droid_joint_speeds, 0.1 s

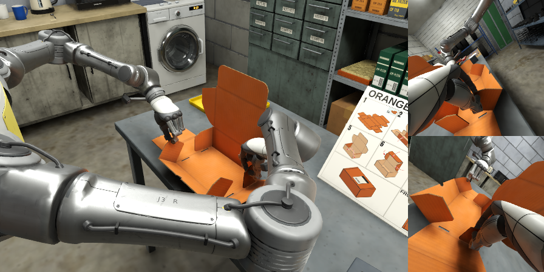R joints 65 53 -66 93 117 -52 -53, 646 -122 57, 0 18 -98, -1 98 18, 0, tips 19 43 121, 20 57 123, 7 48 67, -11 47 60. L joints 55 68 -64 124 108 -31 -37, 523 110 81, 3 -34 -94, -9 94 -34, 0, tips 19 -45 122, 20 -60 124, 7 -47 73, -11 -44 64. Torso joints 670. Base. Camera 155 -675 667, 44 71 -55, 84 -54 -3

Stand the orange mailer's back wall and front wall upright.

[0.00, 0.00, 0.00, 0.01, -0.01, 0.01, 0.01, 1.00, 0.000, 0.000, 0.000, 0.000, 0.000, 0.000, 0.000, 0.000, 0.000, 0.000, 0.000, 0.000, -0.06, -0.06, 0.09, -0.13, 0.15, -0.04, -0.16, 1.00, 0.000, 0.000, 0.000, 0.000, 0.000, 0.000, 0.000, 0.000, -0.009, 0.000, -0.004, -0.010, -0.001, 0.000, 0.000, 0.00]
